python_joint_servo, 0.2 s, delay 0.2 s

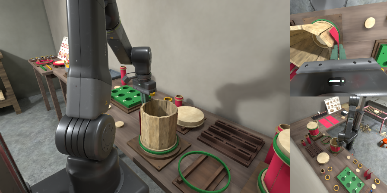R joints -35 24 110 -3 48 38, 389 141 1023, 0 -4 -100, 2 100 -4, 4. Torso joints 536. Base. Camera -60 -371 1401, 59 67 -44, 74 -67 -2
arm.servo_j([-0.611, 0.416, 1.921, -0.049, 0.829, 0.663])
arm.gripper.move(0.004)
torso.move(0.536)
base.move(0.000, 0.000, 0.000)

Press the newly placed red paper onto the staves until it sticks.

arm.servo_j([-0.661, 0.443, 1.909, -0.160, 0.900, 0.785])
arm.gripper.move(0.007)
